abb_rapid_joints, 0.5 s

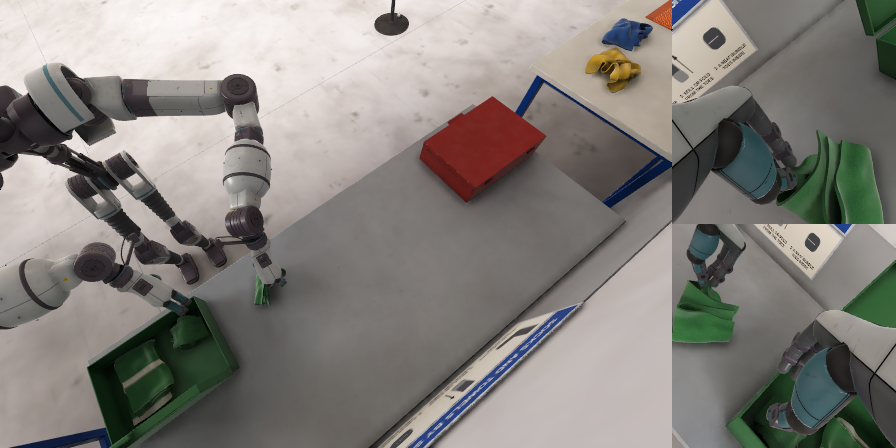R joints 112 22 -99 110 52 -68 75, 663 137 1025, 0 0 -100, 93 38 0, 45, tips 21 25 154, 30 91 155, 6 91 155. L joints 85 67 -73 100 58 -53 37, 760 415 953, 0 1 -100, -100 5 0, 0, tips 21 -39 152, 30 -60 154, 5 -56 152. Torso joints 499. Base. Camera 1156 489 1988, -39 18 -90, 55 83 -7
T_ROB_R: MoveAbsJ [112.0,22.4,-99.3,109.8,52.5,-68.2,75.2], vmax, fine, tool0;
T_ROB_R: g_MoveTo 45.1;
T_ROB_R: Set_thumb [20.9,25.3,153.6];
T_ROB_R: Set_index [29.9,90.8,154.7];
T_ROB_R: Set_middle [6.1,90.8,154.9];
T_ROB_L: MoveAbsJ [84.6,67.3,-73.1,99.6,57.8,-53.2,36.6], vmax, fine, tool0;
T_ROB_L: g_MoveTo 0.0;
T_ROB_L: Set_thumb [21.1,-39.1,152.4];
T_ROB_L: Set_index [29.7,-59.7,153.8];
T_ROB_L: Set_middle [4.8,-56.1,152.3];
Set_torso [499.4];
Set_base [0.0,0.0,0.0];

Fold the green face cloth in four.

T_ROB_R: g_MoveTo 45.3;
T_ROB_R: Set_thumb [21.0,25.1,153.6];
T_ROB_R: Set_index [29.8,90.9,154.7];
T_ROB_L: MoveAbsJ [85.2,67.6,-72.5,99.8,58.4,-54.2,36.4], vmax, fine, tool0;
T_ROB_L: Set_thumb [24.3,-68.8,141.7];
T_ROB_L: Set_index [28.4,-40.2,144.1];
T_ROB_L: Set_middle [6.4,-50.2,149.1];
Set_base [0.0,-0.1,0.0];
